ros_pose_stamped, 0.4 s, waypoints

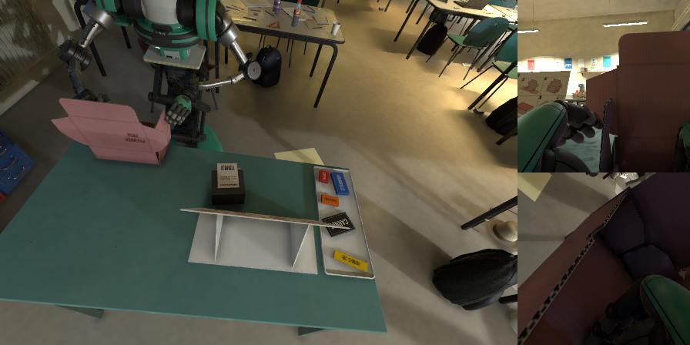R 571 -45 796, 27 2 -96, -6 100 1, 0, tips 9 42 122, 21 40 121, 3 52 126, -12 51 122, -28 53 109. L 460 95 879, 73 -45 -52, -68 -38 -62, 93, tips 15 7 124, 21 -102 125, 4 -100 125, -13 -101 122, -28 -101 104. Base. Camera 1220 448 1557, -62 6 -78, -7 99 13
right_pose: {position: {x: 0.5712, y: -0.0451, z: 0.7955}, orientation: {x: -0.031, y: 0.990, z: 0.008, w: 0.135}}
right_gripper: {position: 0.0000}
right_thumb: {thumb_x: 0.0092, thumb_y: 0.0421, thumb_z: 0.1217}
right_index: {index_x: 0.0214, index_y: 0.0400, index_z: 0.1214}
right_middle: {middle_x: 0.0032, middle_y: 0.0519, middle_z: 0.1258}
right_ring: {ring_x: -0.0124, ring_y: 0.0507, ring_z: 0.1217}
right_little: {little_x: -0.0275, little_y: 0.0533, little_z: 0.1094}
left_pose: {position: {x: 0.4603, y: 0.0955, z: 0.8791}, orientation: {x: -0.674, y: 0.552, z: -0.486, w: 0.065}}
left_gripper: {position: 0.0933}
left_thumb: {thumb_x: 0.0145, thumb_y: 0.0072, thumb_z: 0.1241}
left_index: {index_x: 0.0214, index_y: -0.1019, index_z: 0.1246}
left_middle: {middle_x: 0.0036, middle_y: -0.1003, middle_z: 0.1254}
left_ring: {ring_x: -0.0128, ring_y: -0.1008, ring_z: 0.1218}
left_little: {little_x: -0.0281, little_y: -0.1006, little_z: 0.1044}
base: {forward: 0.0000, left: 0.0000, turn_left: 0.000}

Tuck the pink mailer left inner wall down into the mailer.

right_pose: {position: {x: 0.5702, y: -0.0482, z: 0.7841}, orientation: {x: -0.031, y: 0.991, z: 0.006, w: 0.131}}
right_thumb: {thumb_x: 0.0092, thumb_y: 0.0431, thumb_z: 0.1217}
right_index: {index_x: 0.0265, index_y: 0.0517, index_z: 0.1266}
right_middle: {middle_x: 0.0031, middle_y: 0.0503, middle_z: 0.1258}
right_ring: {ring_x: -0.0124, ring_y: 0.0506, ring_z: 0.1218}
right_little: {little_x: -0.0275, little_y: 0.0540, little_z: 0.1093}
left_pose: {position: {x: 0.4832, y: 0.0926, z: 0.8777}, orientation: {x: -0.621, y: 0.582, z: -0.513, w: 0.108}}
left_gripper: {position: 0.0604}
left_thumb: {thumb_x: 0.0157, thumb_y: -0.0203, thumb_z: 0.1260}
left_index: {index_x: 0.0211, index_y: -0.0870, index_z: 0.1273}
left_middle: {middle_x: 0.0036, middle_y: -0.0930, middle_z: 0.1254}
left_ring: {ring_x: -0.0128, ring_y: -0.0954, ring_z: 0.1218}
left_little: {little_x: -0.0281, little_y: -0.0961, little_z: 0.1066}
base: {forward: 0.0000, left: -0.0001, turn_left: 0.000}
